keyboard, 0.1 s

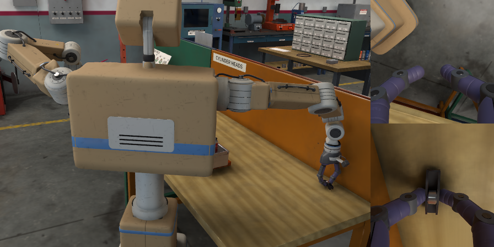R 605 728 1225, 7 100 1, -95 7 -31, 11, tips 0 -14 145, 0 13 146. L -431 548 1331, 0 100 0, -77 0 63, 18, tips 0 18 146, 0 -17 146. Base. Camera 750, 1 37 93, 100 -3 0

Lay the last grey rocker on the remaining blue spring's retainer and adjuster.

R> a4 r5 w2 x11
